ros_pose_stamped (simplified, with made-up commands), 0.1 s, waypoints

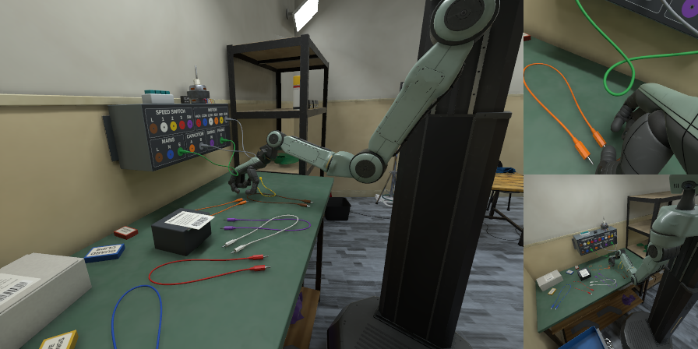R 272 -597 827, 26 7 -96, 28 -96 1, 14, tips 22 33 129, 23 79 131, 8 53 89, -13 49 80. Base. Camera 868 90 1173, -69 -67 -28, -69 73 -3
pose: {position: {x: 0.2724, y: -0.5966, z: 0.8269}, orientation: {x: -0.981, y: -0.143, z: -0.133, w: 0.016}}
gripper: {position: 0.0135}
thumb: {thumb_x: 0.0219, thumb_y: 0.0334, thumb_z: 0.1287}
index: {index_x: 0.0230, index_y: 0.0794, index_z: 0.1309}
middle: {middle_x: 0.0082, middle_y: 0.0526, middle_z: 0.0890}
ring: {ring_x: -0.0135, ring_y: 0.0486, ring_z: 0.0796}
base: {forward: 0.0000, left: 0.0000, turn_left: 0.000}

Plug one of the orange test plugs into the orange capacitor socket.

pose: {position: {x: 0.2770, y: -0.5973, z: 0.8225}, orientation: {x: -0.977, y: -0.172, z: -0.127, w: 0.020}}
gripper: {position: 0.0136}
thumb: {thumb_x: 0.0219, thumb_y: 0.0336, thumb_z: 0.1288}
index: {index_x: 0.0226, index_y: 0.0789, index_z: 0.1308}
middle: {middle_x: 0.0082, middle_y: 0.0525, middle_z: 0.0891}
ring: {ring_x: -0.0135, ring_y: 0.0485, ring_z: 0.0797}
base: {forward: 0.0001, left: 0.0000, turn_left: 0.000}
